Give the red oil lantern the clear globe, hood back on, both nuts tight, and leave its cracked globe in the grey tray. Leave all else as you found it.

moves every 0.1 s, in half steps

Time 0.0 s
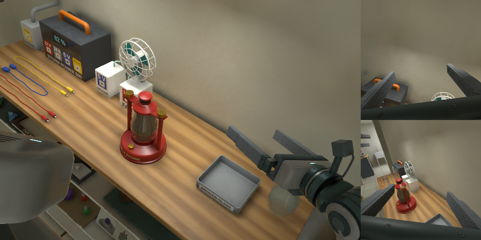C542 R555620375461524589590530532128e605667264 L417580468550512586583465457128e349649406

R499498496 L499498496
hold
R499500496
Re497500494 Le506502501
Re494498491 Le510504500
Re492494489 L501498496e512506500
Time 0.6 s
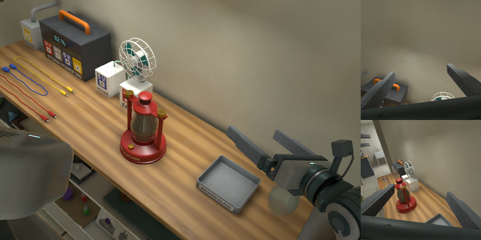C542 R555620375461524589590530532128e605666263 L416580468550512586583465457128e350649406

Re492494487 Le514508497
R502500498e491492485 Le516508497
Re488490482 Le517508495
Re486488480 Le519508492
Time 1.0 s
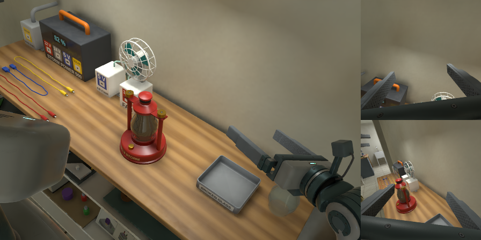C542 R555620376461524589590530532128e604665261 L417580468550512586583465457128e353651406

Re486486478 Le521508490
Re485484476 L500500498e520508488
Re483482477 Le520508486
Re483482477 Le521506484
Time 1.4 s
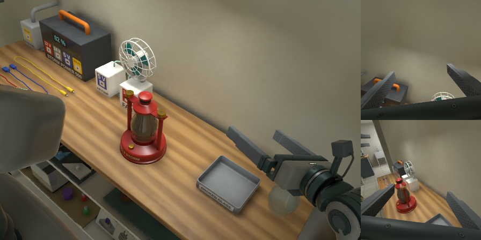C542 R555620375460524589590530532128e601662256 L417580468550512586583465457128e356652404

Re483480477 Le521504482
Re483480477 Le521504480
Re481480477 Le518502478
Re482478479 Le520502476
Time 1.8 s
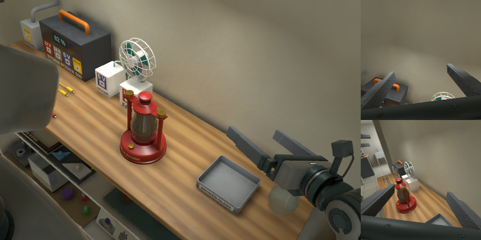C542 R555620375460524589590530532128e598658252 L417580468550512586583465457128e360653400

Re482476479 L499496496e520500474
R500498498e481474477 Le519500472
Re482474479 Le519498472
Re484478481 Le517498472
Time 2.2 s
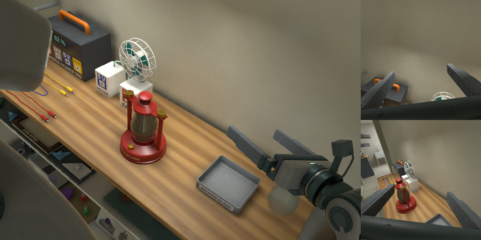C542 R555620376461524589590530532128e595653248 L417580468550512586583465457128e363653395

Re487480484 Le514498477
Re490484488 Le511498482
Re492486491 Le509498484
R499496496
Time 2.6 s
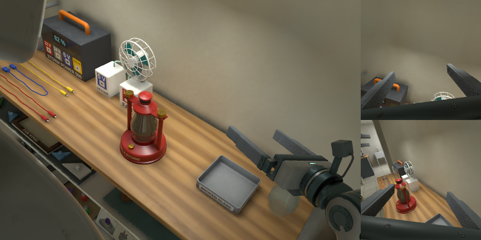C542 R555620376461524589590530532128e592650245 L417580468550512586583465457128e366653391

R499496496e495492497 Le505496493
L499496496
hold
hold
hold
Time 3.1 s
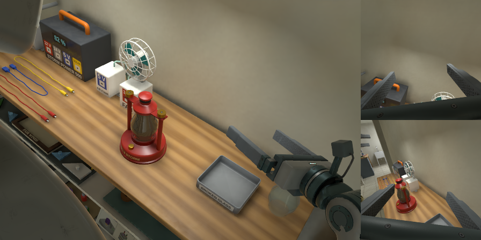C542 R555620375461524589590530532128e592649244 L417580468550512586583465457128e366653390

L509506494
L522516490
L541534482501502506500
L555548477502502512500
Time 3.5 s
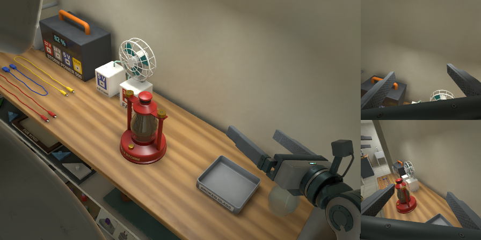C542 R555620375461524589590530532128e592649245 L421585466550513586583467456128e368655389

L562556474503506528500
L564558474504510544472
L560554474506516564500
L553548478508522576460
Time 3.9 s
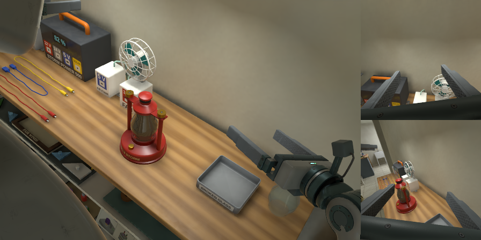C542 R555620375461524589590530532128e592649245 L433595462550525583586494450086e365654387

L547542481508528584462
L545540481506534586466
L545540481506538586500
L543540480506542584500
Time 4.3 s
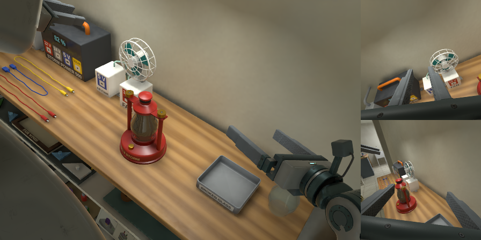C542 R555620375461524589590530532128e592649245 L440602460547545576570534437037e351633395

L541536480504542577500
L537530483503542569500
L532524484502538557500
L522518488502532542500
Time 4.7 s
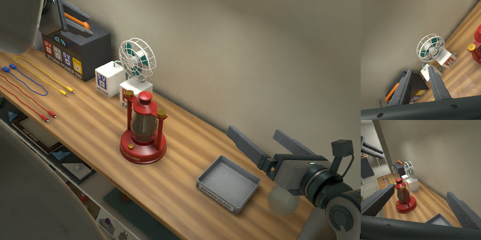C542 R555620375461524589590530532128e592649245 L448609457540564566527560425037e344603403

L514514489499526529500e496422511
L513510492498522523500e515476517
L513510492498520521500
L515510493500520522500
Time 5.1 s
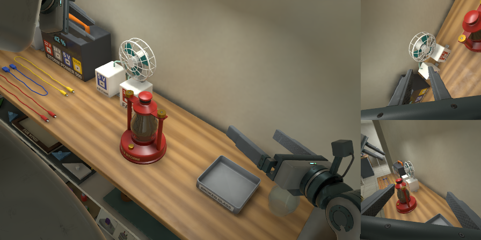C542 R555620375461524589590530532128e592649244 L450611456538570560509562422037e345593406

L517514491499522525500
L526520489499534537500
L534528485497550549500
L543534482495564558500
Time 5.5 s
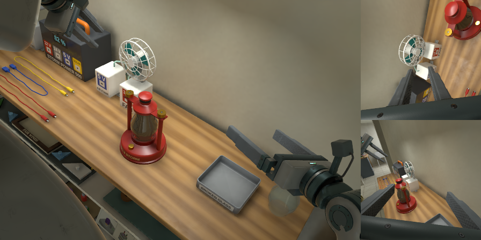C542 R555620375461524589590530532128e592649244 L454615455534578552480560423037e356601413

R502498498 L545538479493572558500e602520556
L547538479490576557500e587486551
L543538480490578553500e573464543
L543538480487580547500e568460538
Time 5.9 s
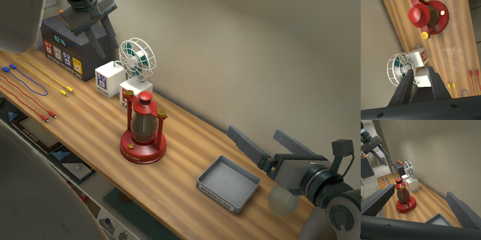C542 R555620376461524589590530532128e592649244 L462623452523591534429540442037e372601422

L543540480484582544500e566458534
L543540482481584538500e569460532
L542538484480584534500e573462529
L539534482479580528500e572470525
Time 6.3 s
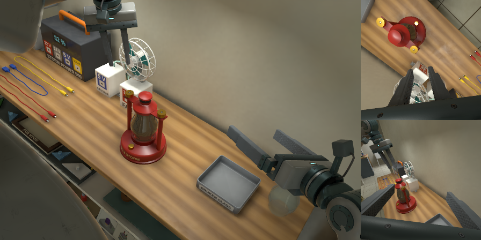C542 R555620375461524589590530532128e592649244 L471631449509599512401511490037e384594428

L534530484480570524500e563466521
L524522487485554517500e556474516
L517514491490538512500e539476511
L509508494493520507500e528486507
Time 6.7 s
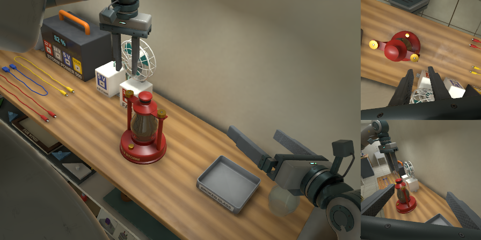C542 R555620375461524589590530532128e592649244 L475635447501600501402501520037e393588431

L503502495496508503500
hold
L500498498
hold
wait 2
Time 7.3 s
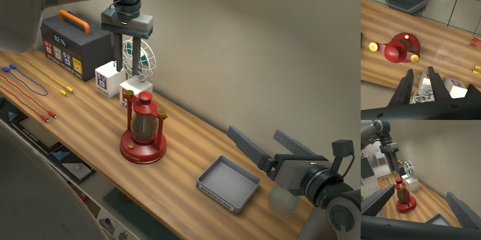C542 R555620375461524589590530532128e592649244 L476636447500600499403500523037e394587431

L499496496
hold
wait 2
L502498489502504500500
L505500481502506500500
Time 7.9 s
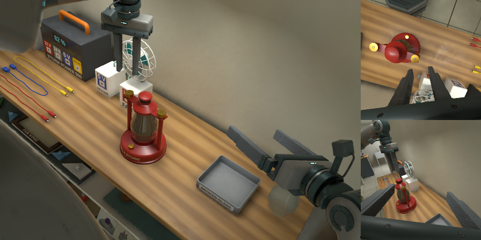C542 R555620375461524589590530532128e592649244 L476635446500600500403500524037e394587431

L509502474502510500500
L511502470500512500500
L511504471500512500500
L508504476500510500500
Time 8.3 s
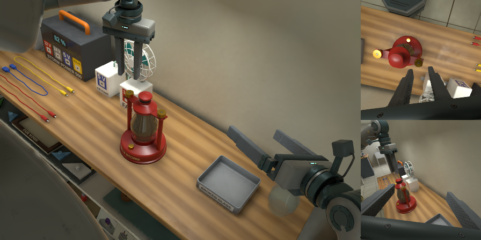C542 R555620375461524589590530532128e592649244 L478636442500600500405500530037e395588432

L505502485
hold
hold
hold
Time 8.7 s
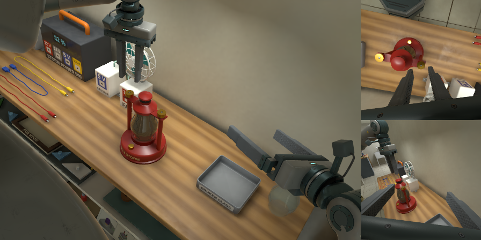C542 R555620375461524589590530532128e592649244 L478637440500600500405500533037e396588432

L498502498500510500500
L498508498500524500500
L498518498500546500500
L497528496500566500500
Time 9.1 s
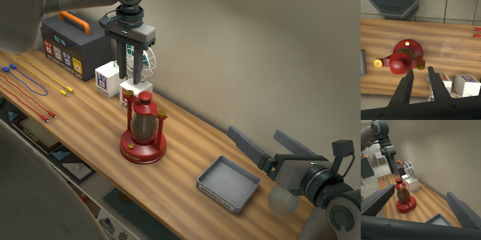C542 R555620375461524589590530532128e592649244 L478639440500600500413500549037e396589432

L497536496500584500500
L497542496500592500500
L499542496500586500500
L499540496500574500500
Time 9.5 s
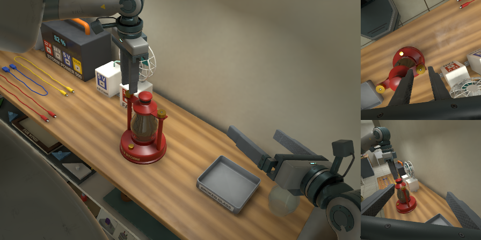C542 R555620375461524589590530532128e592649244 L478646440500600500446500584037e395592431

L499534496500554500500
L500526498500538500500
L498518498500522500500
L498512498500512500500
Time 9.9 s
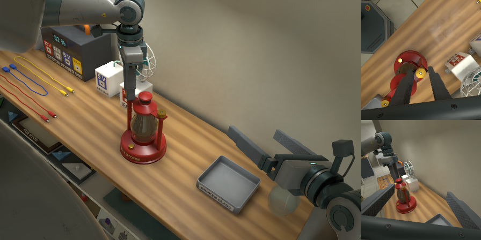C542 R555620375461524589590530532128e592649244 L478652440500600500472500596037e394595431

hold
hold
hold
L502498498500454500463
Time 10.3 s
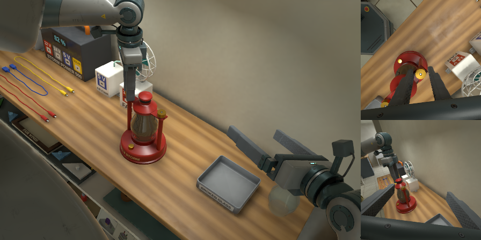C542 R555620375461524589590530532128e592649244 L478652440500600500472500596037e394595431

L502498498500408500500e504498501
L500498498502374500500
L500498498502366500500
L500498498502364500500
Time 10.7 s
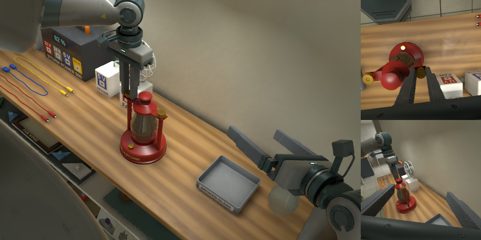C542 R555620375461524589590530532128e592649244 L478652440500600500414500551023e394595431

L500498498500364500500
L500498498500364500500
L500498498500364500500
L500498498500364500500
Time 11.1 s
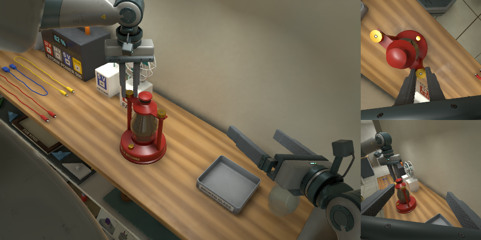C542 R555620375461524589590530532128e592649244 L478652440500600500405500470023e394596431

L500498498500364500500
L500498498500364500500e504500501
L500498498500364500500
L500498498500364500500
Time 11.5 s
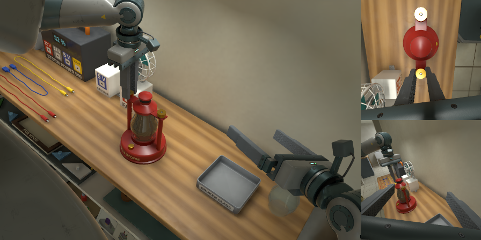C542 R555620375461524589590530532128e592649244 L478652440500600500460500409023e394597431

L500498498500364500500
L500498498500364500500
L500496498500364500500
L500496498500364500500
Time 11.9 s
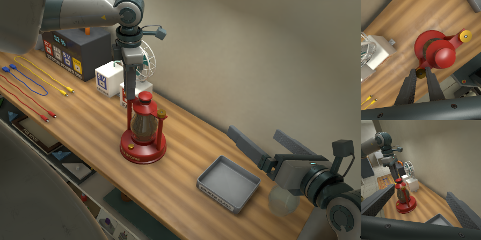C542 R555620375461524589590530532128e592649244 L478652440500600500532500405023e395598430

L500496498500364500500
L500496498500364500500
L500496498500364500500e506502501
L499496496500364500500
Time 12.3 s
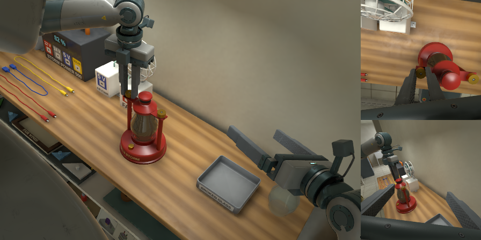C542 R555620375461524589590530532128e592649244 L478652440500600500592500461023e395600430

L499496496500366500500
L499496496500366500500
L499496496500364500500
L501496496500364500500
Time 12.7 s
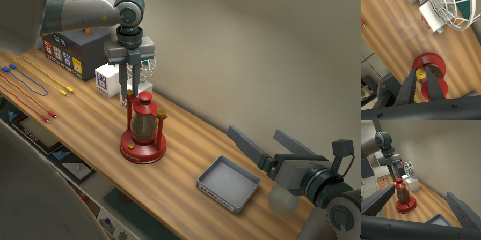C542 R555620376461524589590530532128e592649244 L478652440500600500586500552023e395601430

L501496496500364500500
L501496496500366500500
L499496496500398500500
L499496496500444500500
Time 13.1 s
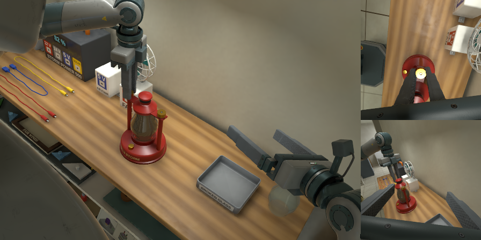C542 R555620376461524589590530532128e592649244 L478652440500600500529500596023e396603430

L499496496500480500500
hold
hold
L501496496500548500512e495454507
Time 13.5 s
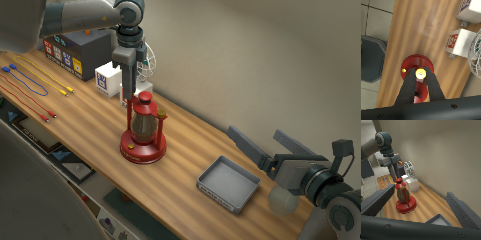C542 R555620375461524589590530532128e592649244 L478652440500600500526500596023e396603430

L501496496500594500500e491442508
L500496498500626500500
L498500498500634500500
L498500500500636500500
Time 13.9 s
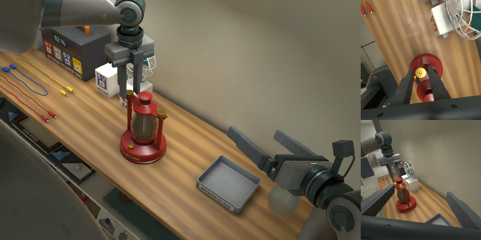C542 R555620375461524589590530532128e592649244 L478652439500600500585500552035e395595431

L498500500500638500500
L500498498500638500500
L499496496500636500500e502492502
L499496496500636500500
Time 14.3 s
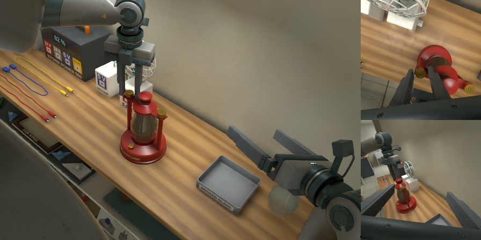C542 R555620375461524589590530532128e592649244 L478652440499600500595501470035e395595431

L500496498500636500500
L500500498500636500500
L500498498500636500500
L500498498500636500500
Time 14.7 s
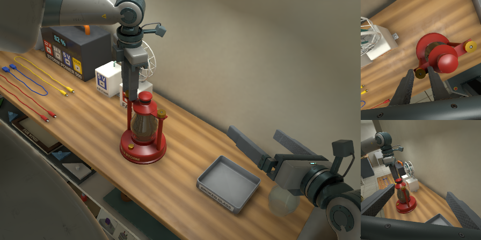C542 R555620375461524589590530532128e592649244 L478652440500600500541501409035e394594431

L498498498500638500500e504494501
L498498498498638500500
L500498498498636500500
L500498498500636500500
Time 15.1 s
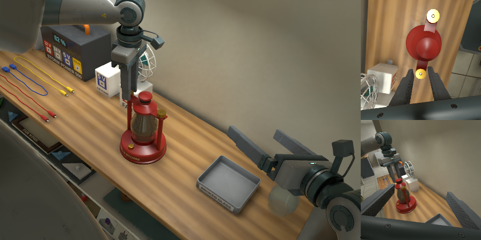C542 R555620375461524589590530532128e592649244 L478652440500600500468500405035e394593431

L500498498500636500500
L500498498500636500500e502490502
L500498498500636500500
L500498498500636500500
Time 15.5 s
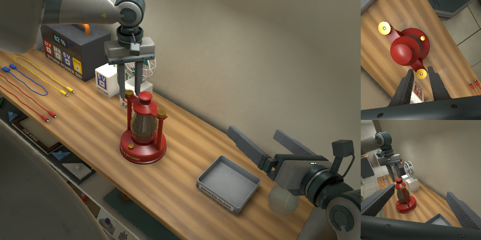C542 R555620375461524589590530532128e592649244 L478652440500600500404500471035e394592431

L497498496500638500500
L498496498500626500465
L500496498500552500500
L502498498500460500500
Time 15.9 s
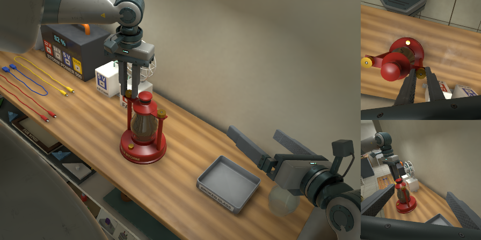C542 R555620375461524589590530532128e592649244 L478652440500600500404500527023e394592431

L502498498500394500500
L500498498500368500500
L500498498500362500500e506502501
L500496498500362500500
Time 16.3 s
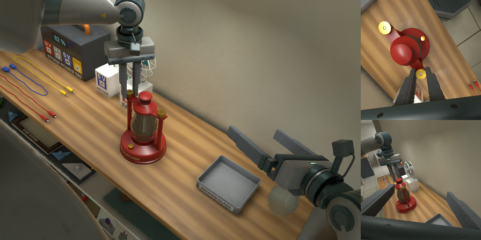C542 R555620375461524589590530532128e592649244 L478652440500600500413500450023e394593431

L500496498500362500500
L500496498500362500500
L500496498500362500500
L499496496500362500500e504500501
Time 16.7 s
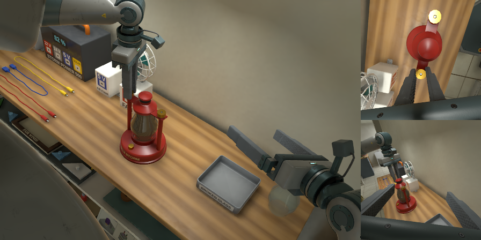C542 R555620375461524589590530532128e592649244 L478652440500600500470500404023e394593431

L499496496500362500500
L499496496500364500500
L499496496500364500500
L499496496500362500500
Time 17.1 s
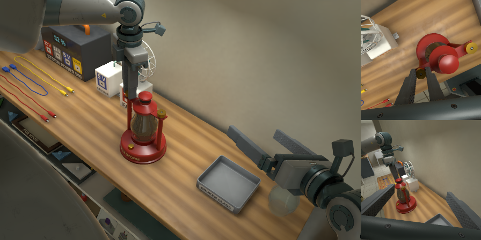C542 R555620376461524589590530532128e592649244 L478652440500600500561500421023e394594431

L499496494500362500500
L499496494500362500500e506500501
L499496494500362500500
L501496496500362500500
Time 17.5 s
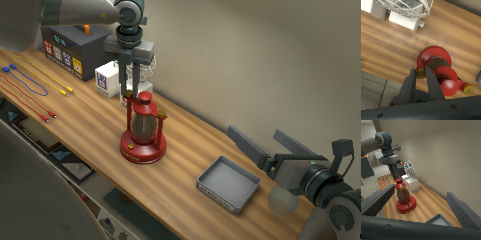C542 R555620376461524589590530532128e592649244 L478652440500600500600500495023e394594431

L501496496500364500500
L501496496500364500500
L501496496500362500500
L501496496500362500500e506502501
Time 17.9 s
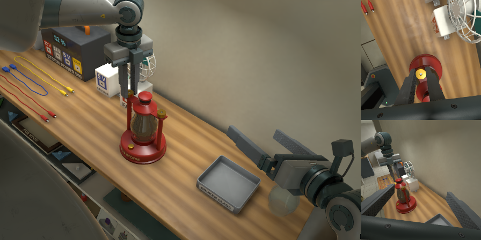C542 R555620375461524589590530532128e592649244 L478652440500600500570500572023e394596431

L503496495500366500500
L503496495500402500500
L503498495500446500500
hold
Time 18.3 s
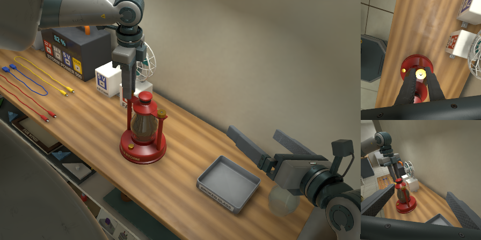C542 R555620375461524589590530532128e592649244 L478652440500600500523500597023e394596431

hold
hold
L500498498500500500500
hold
hold
hold
L500498498500500500500
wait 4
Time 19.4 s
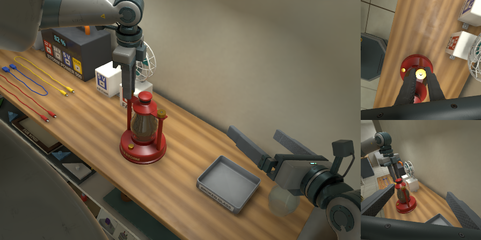C542 R555620375461524589590530532128e592649244 L478652440500600500521500598023e394596431

L502498498500540500512
L504498497500580500500
L503496495500610500500
L501496496500622500500
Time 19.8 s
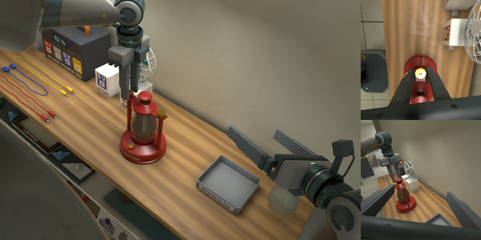C542 R555620375461524589590530532128e592649244 L478652440500600500556500583035e394596431

L499496496500632500500
L498498498500636500500
L498498498500638500500e502492502
L498500498500638500500
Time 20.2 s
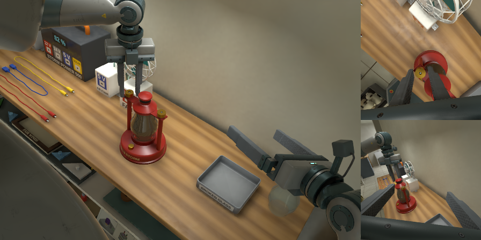C542 R555620375461524589590530532128e592649244 L478652440500600500599500515035e394595431

L500498498500638500500
L500498498500636500500
L500496498500636500500
L500498498500638500500
